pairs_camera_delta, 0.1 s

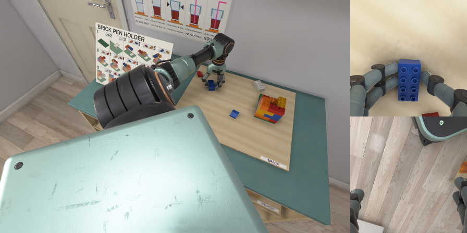R 296 742 514, 0 57 82, 2 -82 57, 126, tips 0 -75 146, 12 74 147, -12 74 147. L 197 -168 867, 0 56 83, -100 1 -1, 30, tips 0 24 146, 12 -22 147, -12 -22 147. Base. Head 71 55. Camera 1453, 0 -57 -82

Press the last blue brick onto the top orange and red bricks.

R: position x=+0 y=+0 z=+0 rotation rx=+0.0 ry=-0.1 rz=+0.0 index index_x=+0 index_y=+0 index_z=+0 middle middle_x=+0 middle_y=+0 middle_z=+0 | L: position x=+0 y=+0 z=+0 grip=-19 thumb thumb_x=+0 thumb_y=-29 thumb_z=-14 index index_x=+0 index_y=+22 index_z=-9 middle middle_x=+0 middle_y=+21 middle_z=-9
